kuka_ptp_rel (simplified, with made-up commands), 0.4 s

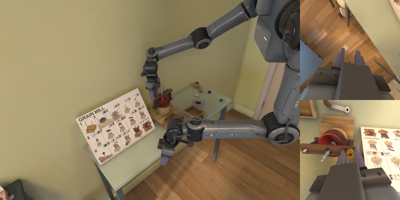R joints 49 8 -39 38 -71 -55 -68, 579 -154 211, 0 0 -100, 37 93 0, 29. L joints -8 -1 3 97 3 -74 -3, 435 270 167, 26 2 -97, 6 -100 0, 34. Torso joints 703. Base. Camera 300 790 908, 25 -77 -59, -96 -25 -9

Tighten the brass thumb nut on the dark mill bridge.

R: PTP_REL {A1 -5.28, A2 -2.43, A3 13.95, A4 2.97, A5 4.56, A6 -12.35, A7 37.56}
R: GRIP(19.3)
L: PTP_REL {A1 0.04, A2 0.00, A3 0.04, A4 -0.15, A5 -0.03, A6 0.12, A7 -0.01}
